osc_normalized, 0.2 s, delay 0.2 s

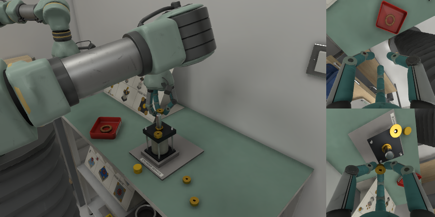R 544 -70 161, 0 0 -100, -56 83 0, 20, tips 0 -19 146, 15 9 146, -16 9 146. L 411 259 219, -1 0 -100, 0 -100 0, 34, tips 0 25 146, 21 -13 147, -22 -13 147. Base. Camera 81 -571 566, 60 63 -50, 71 -70 -3

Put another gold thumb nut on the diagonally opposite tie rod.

[0.001, 0.002, -0.016, 0.000, 0.000, 0.000, 0.92, 0.000, 0.000, 0.000, 0.000, 0.000, 0.000, 0.000, 0.000, 0.000, 0.000, 0.000, 0.000, 0.000, 0.000, 0.000, 0.52, 0.000, 0.000, 0.000, 0.000, 0.000, 0.000, 0.000, 0.000, 0.000, 0.000, 0.000, 0.000]
